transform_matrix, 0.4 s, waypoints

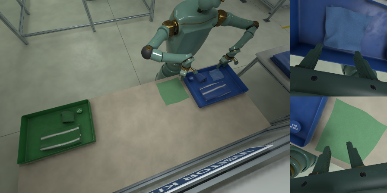R 397 -212 192, 10 9 -99, 64 -77 0, 36. L 350 271 105, 0 0 -100, -1 -100 0, 70. Base. Camera 877 -772 1094, -41 19 -89, 35 94 4
right matrix: 0.760 0.641 0.103 0.397 0.636 -0.767 0.086 -0.212 0.134 0.000 -0.991 0.192; gripper: 0.036
left matrix: 1.000 -0.012 -0.001 0.350 -0.012 -1.000 -0.004 0.271 -0.001 0.004 -1.000 0.105; gripper: 0.070
base: 0.000 0.000 0.000

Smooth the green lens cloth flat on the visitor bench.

left matrix: 1.000 -0.013 -0.004 0.344 -0.013 -1.000 0.001 0.264 -0.004 -0.001 -1.000 0.113
